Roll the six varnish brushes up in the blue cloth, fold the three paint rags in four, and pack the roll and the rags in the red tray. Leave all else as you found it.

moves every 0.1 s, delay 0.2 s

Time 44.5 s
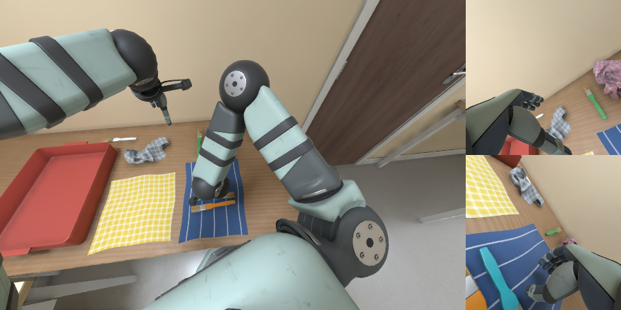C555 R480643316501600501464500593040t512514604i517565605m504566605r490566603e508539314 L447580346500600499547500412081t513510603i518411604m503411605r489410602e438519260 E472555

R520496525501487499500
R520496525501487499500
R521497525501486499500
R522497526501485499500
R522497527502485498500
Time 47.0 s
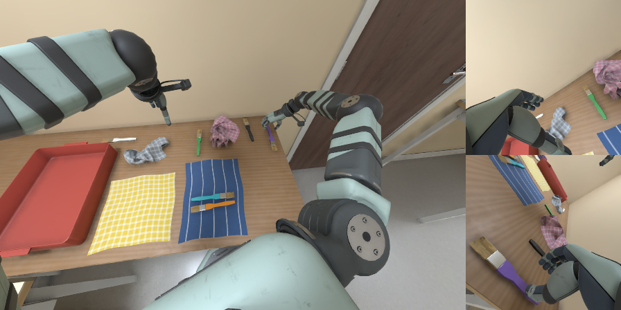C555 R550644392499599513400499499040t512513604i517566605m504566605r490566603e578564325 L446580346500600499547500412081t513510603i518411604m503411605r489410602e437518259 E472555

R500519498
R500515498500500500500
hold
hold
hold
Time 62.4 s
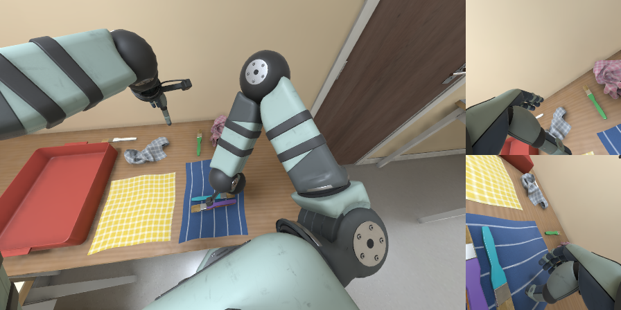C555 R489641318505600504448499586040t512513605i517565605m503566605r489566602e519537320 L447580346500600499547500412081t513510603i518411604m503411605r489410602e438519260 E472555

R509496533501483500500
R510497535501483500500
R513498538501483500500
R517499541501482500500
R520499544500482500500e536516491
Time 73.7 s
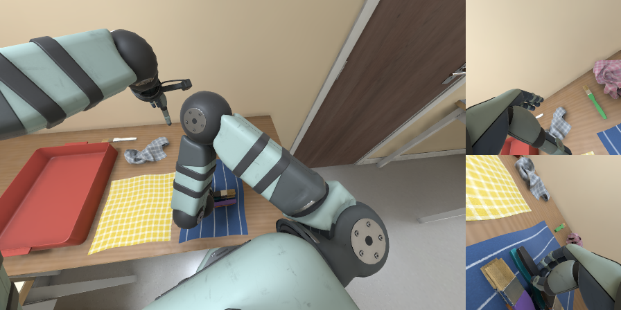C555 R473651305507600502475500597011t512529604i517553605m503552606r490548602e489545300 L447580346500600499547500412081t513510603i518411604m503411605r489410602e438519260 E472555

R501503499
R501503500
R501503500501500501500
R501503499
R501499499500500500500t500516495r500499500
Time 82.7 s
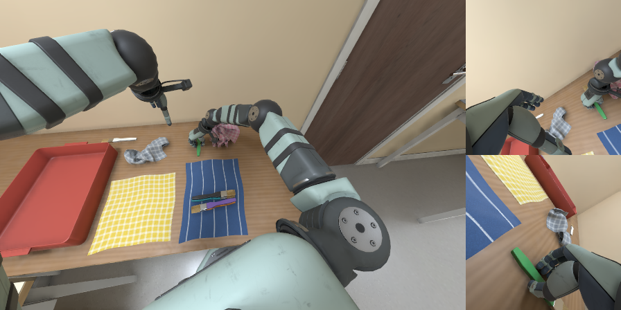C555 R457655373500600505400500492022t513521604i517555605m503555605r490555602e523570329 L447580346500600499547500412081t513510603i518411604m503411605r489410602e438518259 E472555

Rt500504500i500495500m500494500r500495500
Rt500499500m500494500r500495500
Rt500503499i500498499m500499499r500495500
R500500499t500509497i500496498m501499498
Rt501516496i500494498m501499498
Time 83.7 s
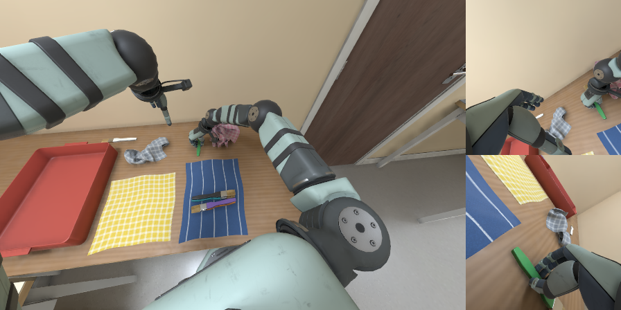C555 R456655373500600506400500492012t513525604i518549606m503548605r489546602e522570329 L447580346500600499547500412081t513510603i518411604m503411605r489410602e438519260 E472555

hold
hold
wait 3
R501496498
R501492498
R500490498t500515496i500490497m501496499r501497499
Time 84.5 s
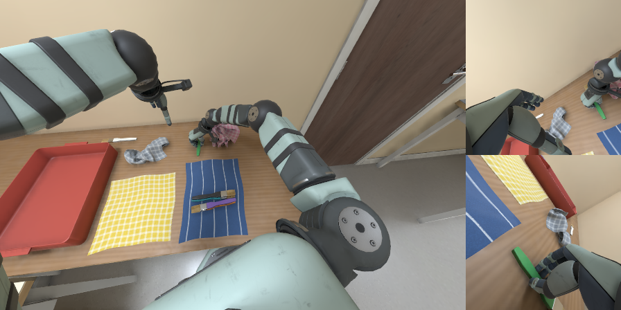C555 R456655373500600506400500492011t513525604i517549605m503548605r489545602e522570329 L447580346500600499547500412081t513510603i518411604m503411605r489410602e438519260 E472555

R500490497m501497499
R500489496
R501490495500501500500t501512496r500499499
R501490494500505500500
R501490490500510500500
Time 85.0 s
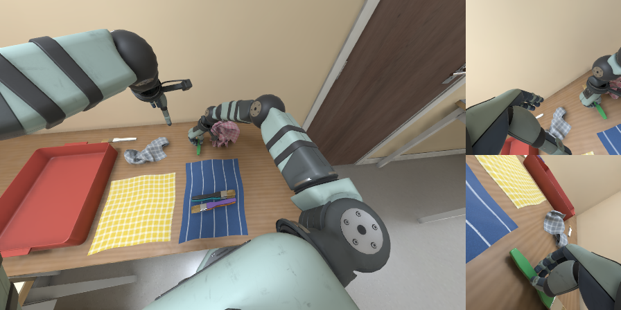C555 R457651372500600505400500492006t513528604i518546605m504545604r490544602e524566329 L447580346500600499547500412081t513510603i518411604m503411605r489410602e438518259 E472555

R502491484501514500500e512479499
R504491477501516500500
R506490470500517500500
R507490465500518500500
R508492460500518500500
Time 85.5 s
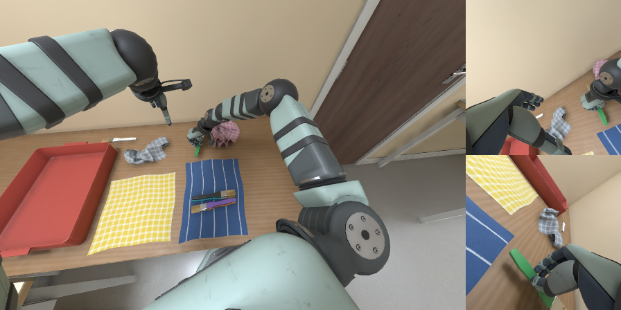C555 R458646365501600506401500512005t513528604i518546605m504545604r490544602e529555329 L447580346500600499547500412081t513510603i518411604m503411605r489410602e438518259 E472555

R509493458500518499500
R509494457500518499500
R508495458500518500500e492488493
R509497462500519500500e486491493
R509498465500519499500e478492491
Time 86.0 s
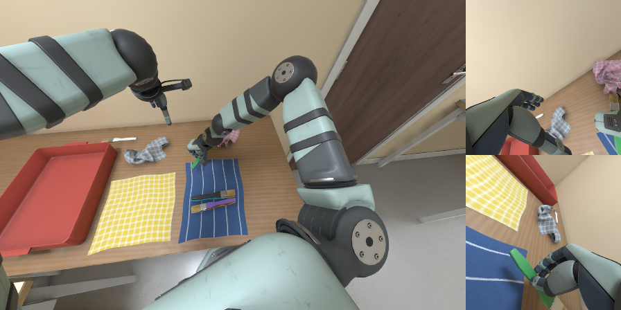C555 R462642345503600506411500545005t513528604i518546605m504545604r490544602e532542326 L447580346500600499547500412081t513510603i518411604m503411605r489410602e438518259 E472555

R508499467500519499500
R508500468499519500500
R509500468499518500500
R510500469500518500500
R510500471500518500500
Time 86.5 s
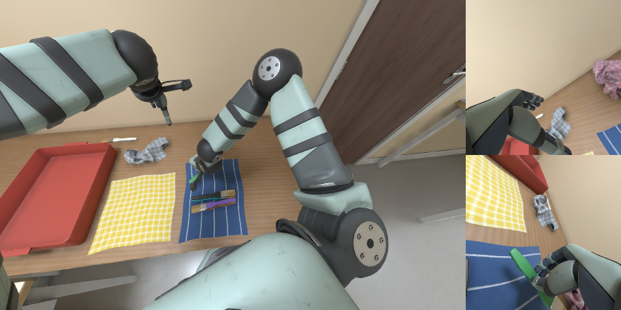C555 R468641326505600504432500573005t513528604i518546605m504545604r490544602e520538320 L447580346500600499547500412081t513510603i518411604m503411605r489410602e438519260 E472555

R509500473500518500500
R508500477500517500500
R507500481500517500500
R505501486500516501500
R504501490500515501500
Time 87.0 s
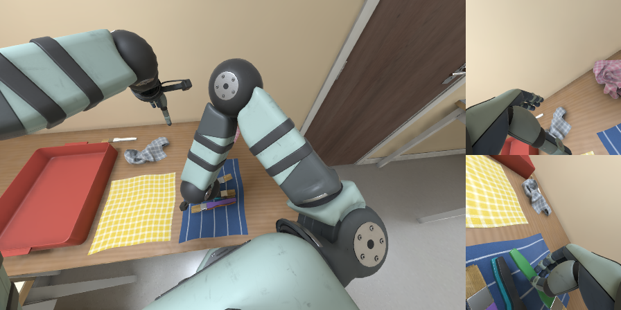C555 R472642311506600503459500591005t513528604i518546605m504545604r490544602e501537307 L447580346500600499547500412081t513510603i518411604m503411605r489410602e438519260 E472555

R502503494499511500500
R501505497499506500500
R501509499500503500500
R501512499
R500508499
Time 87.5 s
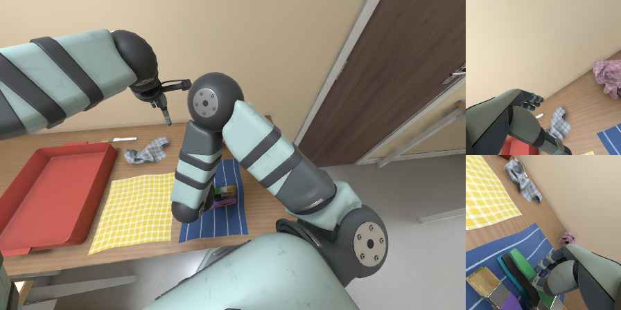C555 R474643307505600501480500598005t513528604i518546605m504545604r490544602e494539301 L447580346500600499547500412081t513510603i518411604m503411605r489410602e438519260 E472555

hold
R501500499
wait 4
R501500500
hold
hold
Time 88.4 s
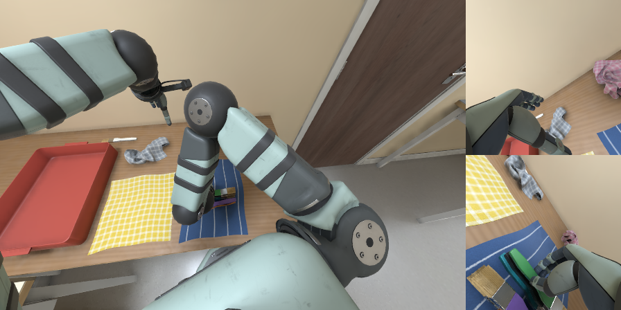C555 R474647307505600501481500598005t513528604i518546605m504545604r490544602e492542301 L447580346500600499547500412081t513510603i518411604m503411605r489410602e438519260 E472555

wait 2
R501500499
R501501499
R500501500
R500501500
R500501499
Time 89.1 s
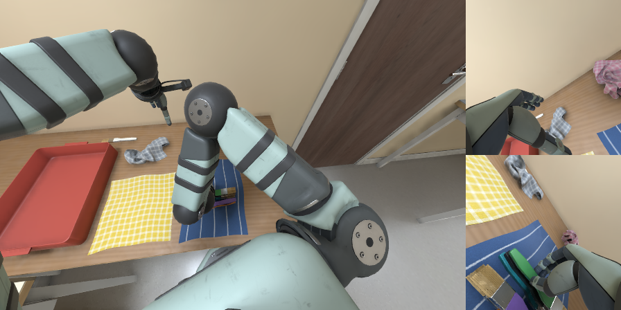C555 R474647307505600501481500598005t513528604i518546605m504545604r490544602e492542301 L447580346500600499547500412081t513510603i518411604m503411605r489410602e438519260 E472555

R500501499
R500501500
R501501500
R501501499
R500501499
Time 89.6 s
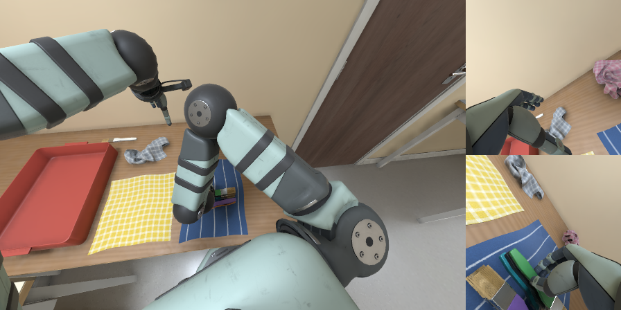C555 R474648307505600501481500598005t513528604i518546605m504545604r490544602e491543302 L447580346500600499547500412081t513510603i518411604m503411605r489410602e438519260 E472555

hold
R501499499
hold
hold
hold
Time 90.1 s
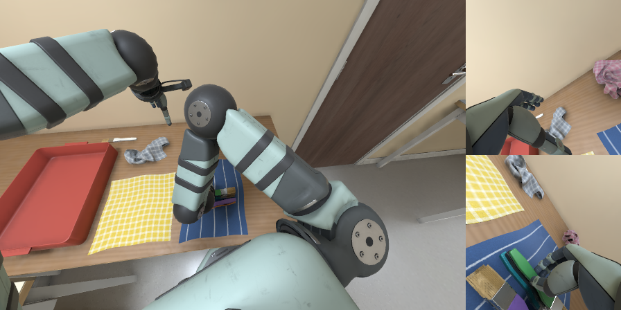C555 R474648307505600501481500598005t513528604i518546605m504545604r490544602e491543302 L447580346500600499547500412081t513510603i518411604m503411605r489410602e438519260 E472555

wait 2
Rt501511496i499494497r500500499
R500500499t500506498i500500499m499503500r500505500
Rt500497500i500508500m499510501r499510501
Rt500492501i500512501m500511501r500513501
Rt500490501i500512501m500510501
Rt500493500i500507500r500506500
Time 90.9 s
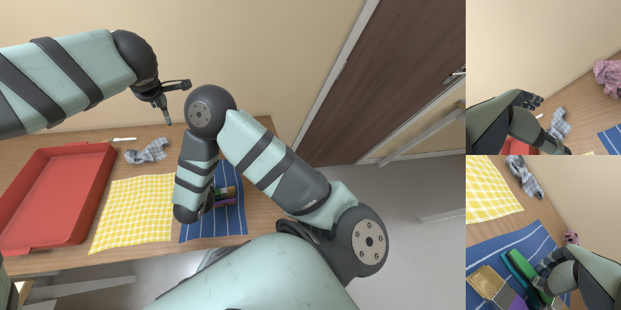C555 R474648307505600501481500598010t513528604i518550605m503551605r489551602e491543302 L447580346500600499547500412081t513510603i518411604m503411605r489410602e438519260 E472555

Rt500498500i500502500
hold
hold
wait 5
R501498499
R501492499
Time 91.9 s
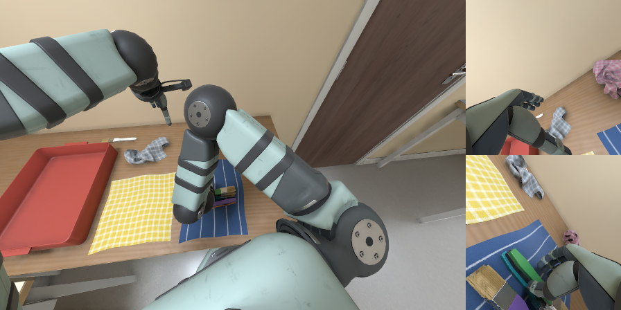C555 R474648307505600501481500598026t513520605i517559606m503559605r489559602e491543302 L447580346500600499547500412081t513510603i518411604m503411605r489410602e438519260 E472555

R501488499
R500486499
R501486499
R500486499
R500488499
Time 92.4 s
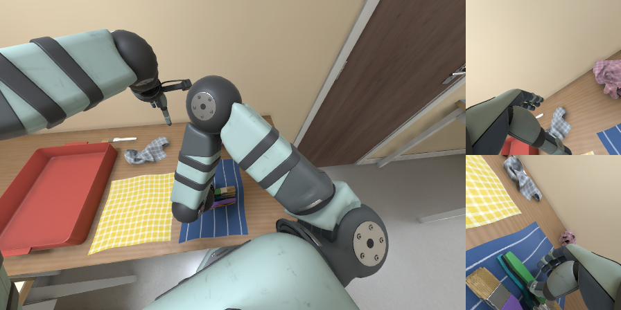C555 R474643307505600501481500598026t513520605i517559606m503559605r489559602e493540301 L447580346500600499547500412081t513510603i518411604m503411605r489410602e438519260 E472555

hold
R501498499
hold
hold
B501501498
B504508491
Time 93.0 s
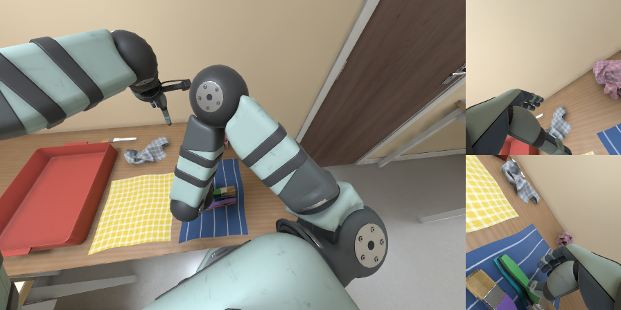C555 R474640307505600501481500598026t513520605i517559606m503559605r489559602e495536301 L447580346500600499547500412081t513510603i518411604m503411605r489410602e438519260 E472555

B510520479
B517532466
B524541455
B528548447
B530551443
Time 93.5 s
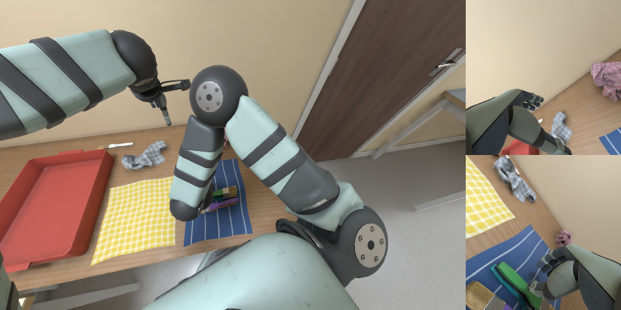C555 R473640308505600501481500598026t513520605i517559606m503559605r489559602e495536301 L446580346499600499547500412081t513510603i518411604m503411605r489410602e438519259 E472555

B530552442
B529549444
B526545449
B521537458
B515527470
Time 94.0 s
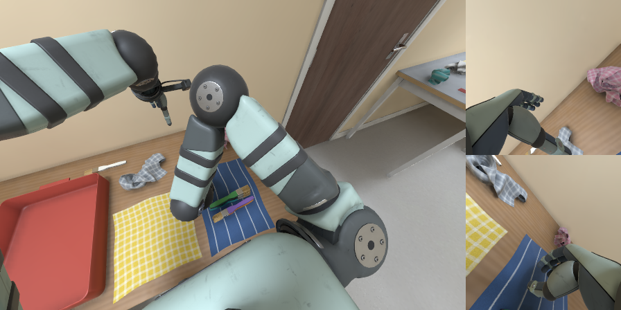C555 R474640308506600501481500598026t513520605i517559606m503559605r489559602e497536301 L447580346500600499547500412081t513510603i518411604m503411605r489410602e441519259 E472555

B509516483
hold
hold
hold
hold
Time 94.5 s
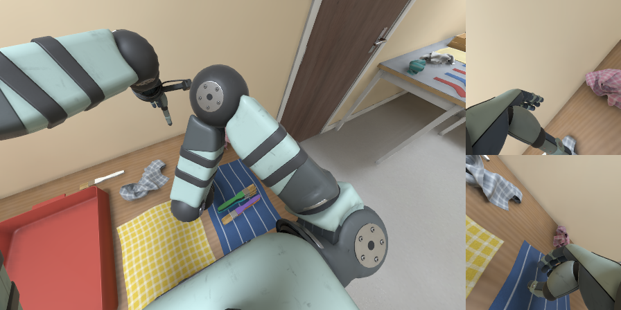C555 R475640307506600501481500598026t513520605i517559606m503559605r489559602e497535301 L448580346500600499547500412081t513510603i518411604m503411605r489410602e439518260 E472555

hold
hold
hold
hold
hold
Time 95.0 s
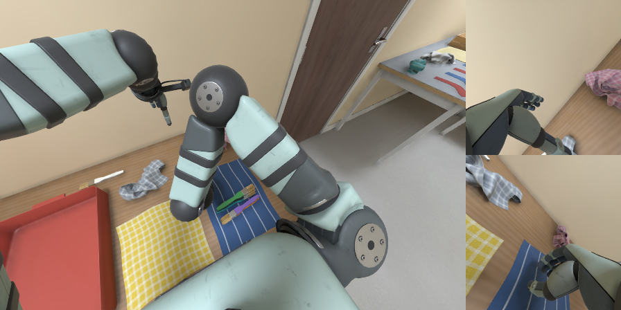C555 R474640307506600501481500598026t513520605i517559606m503559605r489559602e496536301 L447580346500600499547500412081t513510603i518411604m503411605r489410602e438519260 E472555

hold
E506500
E527500
E559500
E588500
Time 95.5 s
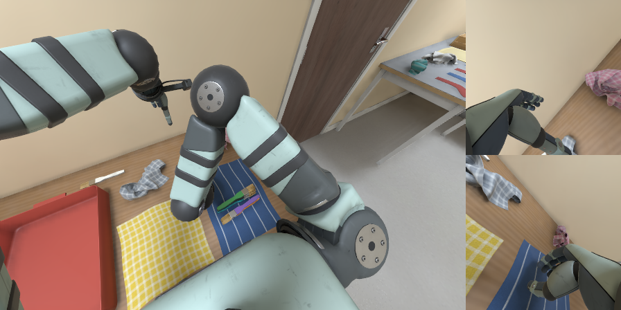C555 R475640308505600501483500598026t513520605i517559606m503559605r489559602e496536301 L449580347500600499545500411081t513510603i518411604m503411605r489410602e438519261 E473555

E604500
E598500
E573500
hold
hold
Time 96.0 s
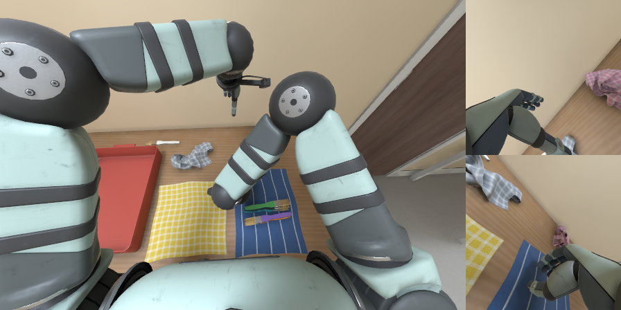C555 R512640311505600498529500596026t513520605i517559606m503559605r489559602e528536295 L506580357499600500500500400081t513510603i518411604m503411605r489410602e459519285 E499555

hold
hold
hold
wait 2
L484507507t500497501i500503501m500503500r500504500
L469515515t500494501i500507501m500507500r500507500
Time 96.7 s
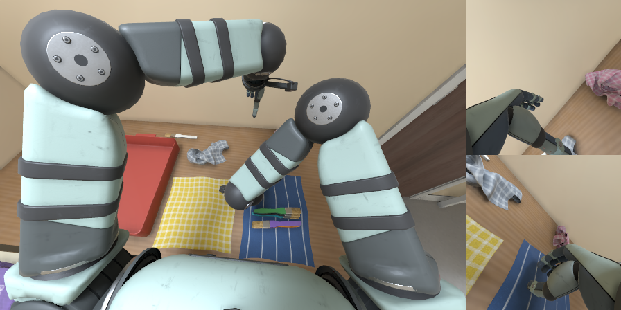C555 R520640309505600498538500593026t513520605i517559606m503559605r489559602e535536292 L518580356499600500491500400081t513510603i518411604m503411605r489410602e464519289 E505555

L461519520t500490501i500510501m500510500r500510500
L459521521t500489500i500510500m500511500r500510500
L459522520t500489500i500510500m500511500r500511500
L460522519t500489500i500510500m500511500r500511500
L460522520t500497500i500506500r500507500
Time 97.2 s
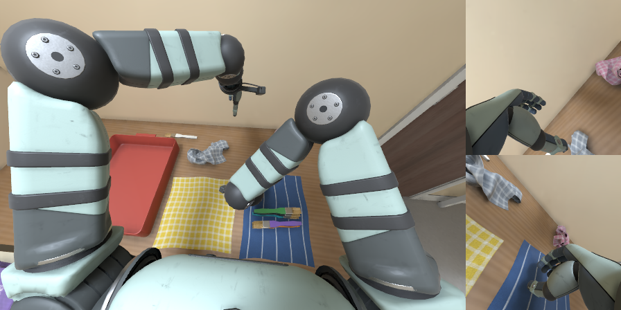C555 R520640309505600498538500593026t513520605i517559606m503559605r489559602e535536292 L501590366500600500491499400063t513499605i518423605m503422605r490422602e453521294 E505555

L460524520t500488500i500505500m500503500r500505500
L460525520t500499500i500501500m500501500r500501500
L460527519t500497500i500503500m500504500r500503500
L462527517500499500500t500492499i500506500
L464527516t502475494i500515497m500507498e481523509
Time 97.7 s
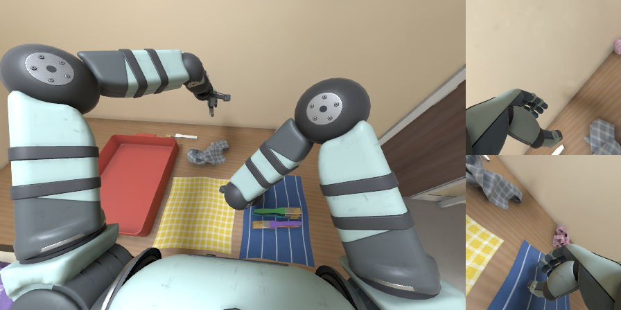C555 R520640309505600498538500593026t513520605i517559606m503559605r489559602e535536292 L478603377499600499491499400044t513488605i518432606m503431605r490431602e439529299 E505555

L466527514t499500500i500501500m500501500
L468527513501500500500t499508501i500496500
L471527510t499513502
L473527508
L477526505
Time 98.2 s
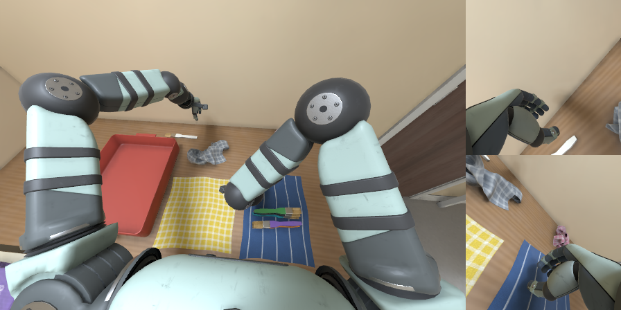C555 R520640309505600498538500593026t513520605i517559606m503559605r489559602e535535292 L459619386500600500491500400035t512484604i518436605m503435605r490433602e429540303 E505555

L479526503
L481526502
L483525501
L486524500
L488523499
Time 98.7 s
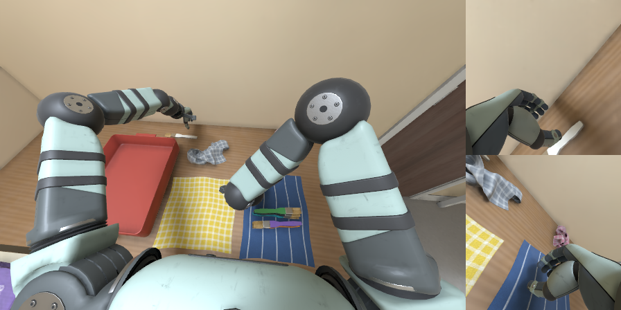C555 R520640309505600498538500593026t513520605i517559606m503559605r489559602e535535292 L446634389500600500491500400039t512487604i518435605m503435605r490434602e423550306 E505555

L490521499500499500500
L491520500
L493519500
L495517499
L498509499
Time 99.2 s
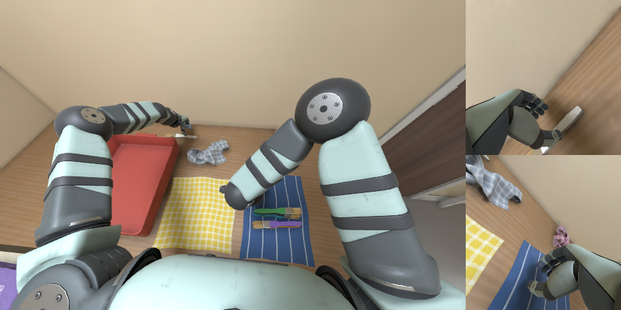C555 R520640309505600498538500593026t513520605i517559606m503559605r489559602e535535292 L440647390500600500492500400039t512487604i518435605m503435605r490434602e422558307 E505555

L500502498
hold
hold
hold
hold
hold
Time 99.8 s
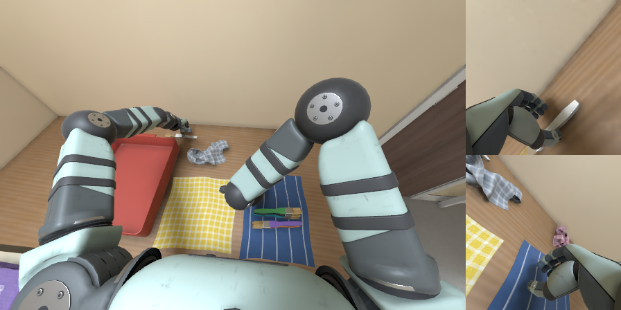C555 R520640309505600498538500593026t513520605i517559606m503559605r489559602e535535292 L439651389500600500492500400039t512487604i518435605m503435605r490434602e422562308 E505555

L502498498
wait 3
L500500499
L500501499
L501503498
L501503498
L500503499
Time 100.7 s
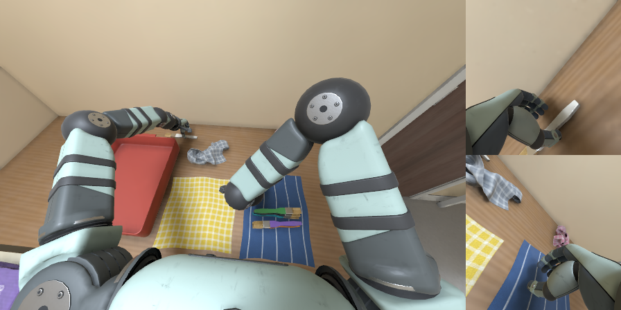C555 R520640309505600498538500593026t513520605i517559606m503559605r489559602e535535292 L439651389500600500492500400039t512487604i518435605m503435605r490434602e422562308 E505555

L500503499
L500503499
L500503499501500500500
L500504498
L500504498
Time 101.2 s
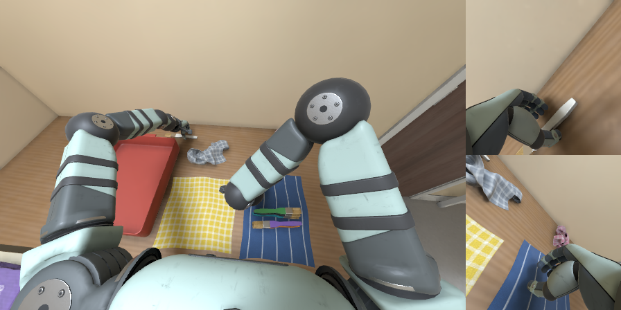C555 R520640309505600498538500593026t513520605i517559606m503559605r489559602e535535292 L439653389500600500492500400039t512487604i518435605m503435605r490434602e422563308 E505555

L501503499
L501503499
L501503498
L500503498
L501499499
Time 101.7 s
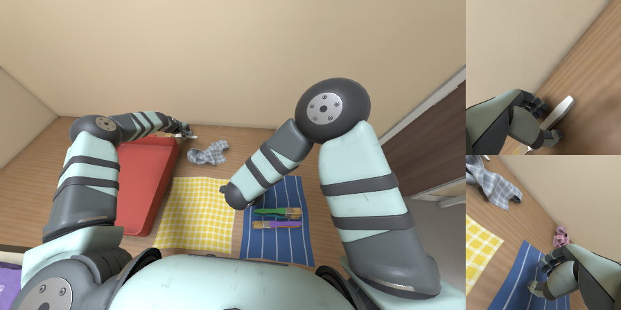C555 R520640309505600498538500593026t513520605i517559606m503559605r489559602e535535292 L439656389500600500492500400039t512487604i518435605m503435605r490434602e422565308 E505555

Lm500499500
L500499499
hold
hold
hold
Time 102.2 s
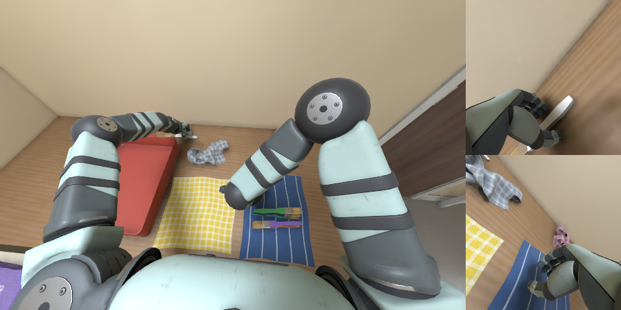C555 R520640309505600498538500593026t513520605i517559606m503559605r489559602e535535292 L439656389500600500492500400040t513487604i518435605m504434605r490434602e422565308 E505555

Lt500498500i500502500m500502500r500502500
Lt500495500i500505500m500505500r500505500
Lr500505500
Lt500495500i500504500m500505500r500505500
Lt500496500i500504500m500505500r500505500
Lt500496500i500504500m500505500r500505500
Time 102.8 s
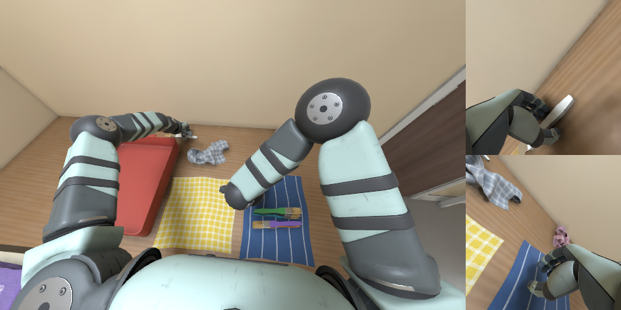C555 R520640309505600498538500593026t513520605i517559606m503559605r489559602e535535292 L438656389500600500492500400032t513483604i518439605m504439605r490438602e422565308 E505555

Lt500496500i500504500m500505500r500505500
Lt500496500i500504500m500505500r500505500
Lt500495500i500504500m500505500r500505500
Lt500495500i500504500m500505500r500505500
Lt500495500i500504500m500505500r500505500
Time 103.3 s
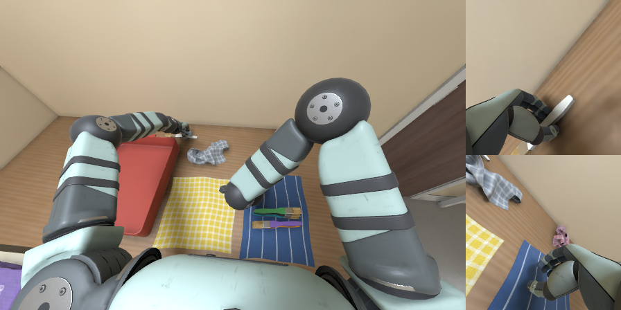C555 R520640309505600498538500593026t513520605i517559606m503559605r489559602e535535292 L438656389500600500492500400021t513479605i518445605m504446605r490446602e422565308 E505555

Lt500494500i500504500m500505500r500505500
Lt500499500i500504500m500500499r500506500
Li500505500m500499499r500501500
Lt500493498i500502499m500503499r500502499
Lt500486496i500503498m500505499r500503499
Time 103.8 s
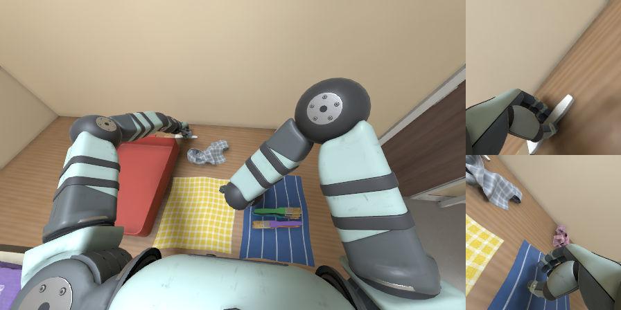C555 R520640309505600498538500593026t513520605i517559606m503559605r489559602e535535292 L438656389500600500492500400014t513477605i518450606m503450605r489452603e422565308 E505555

Lt501481494i500506497m500506498r500502499
Li499507497m500505498r500502499
Li499508497r501503499
Lr501502499
hold
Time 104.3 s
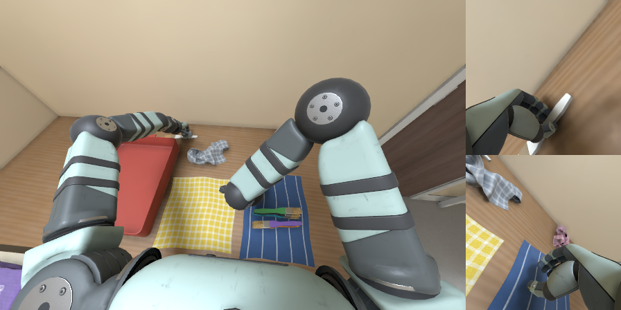C555 R520640309505600498538500593026t513520605i517559606m503559605r489559602e535535292 L438656389500600500492500400011t513475605i517450605m503451605r489453602e422565308 E505555

Lt500484495
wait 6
L501492500
L501484501
L501479502
L502478501
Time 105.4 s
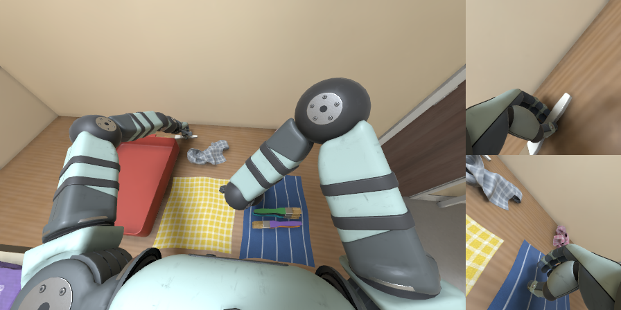C555 R520640309505600498538500593026t513520605i517559606m503559605r489559602e535535292 L439655389500600500492500400011t513475605i517450605m503451605r490453602e422565308 E505555

L504477499
L507476497
L516476495
L526476494
L534477492
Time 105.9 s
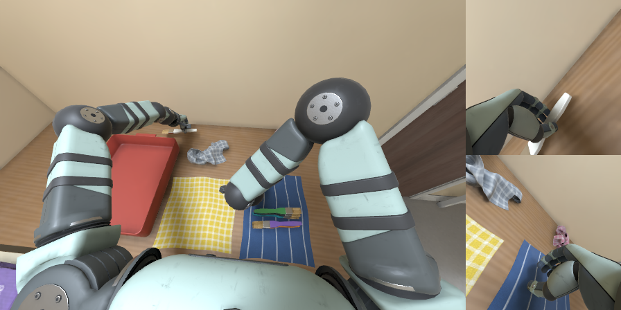C555 R520640309505600498538500593026t513520605i517559606m503559605r489559602e535535292 L440644390500600500492500400011t513475605i517450605m503451605r490453602e422557307 E505555

L538479490t499484495m501506497r500501500
L539481489
L536483489
L522490493
hold
